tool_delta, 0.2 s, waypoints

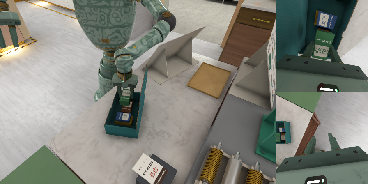R -536 331 606, 2 91 -41, -100 0 -5, 42. L -60 588 557, 0 100 -9, -99 1 16, 49. Base. Camera 702, 0 71 70, 100 0 0

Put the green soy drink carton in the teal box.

R499500500499501500500 L497500531500500500498 B500500500
